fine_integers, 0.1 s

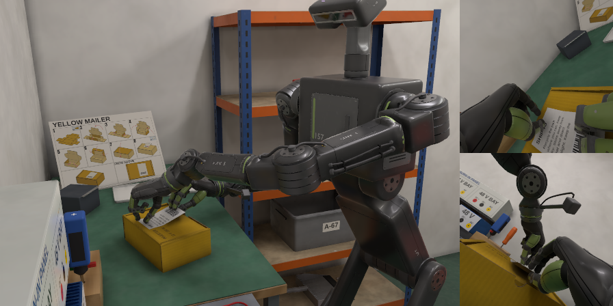R 448 -253 98, 85 9 -53, 52 6 85, 2, tips 15 37 124, 23 53 125, 6 54 125, -10 42 57, -22 41 53. L 551 -246 95, 21 -18 -96, -75 60 -28, 0, tips 16 -36 124, 16 -59 125, 6 -43 75, -10 -41 66, -21 -39 59. Base. Camera 877 760 556, -50 -82 -27, -85 52 -3
44846,-25307,9849,15322,17011,9427,177,1468,3680,12414,2309,5346,12473,643,5368,12463,-1030,4213,5729,-2178,4104,5251,55092,-24643,9529,-12917,27089,-3829,0,1566,-3638,12401,1597,-5904,12495,624,-4332,7465,-961,-4054,6612,-2142,-3921,5933,0,0,0

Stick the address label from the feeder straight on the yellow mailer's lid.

43701,-25407,9943,15324,17014,9438,504,1410,3350,12413,2313,5730,12480,644,5795,12470,-1057,4153,5781,-2118,4023,5322,55219,-24562,8624,-12955,27055,-3782,743,1622,-2937,12576,1586,-5955,12505,622,-4314,7446,-966,-4067,6556,-2069,-3931,5884,5,-10,-4
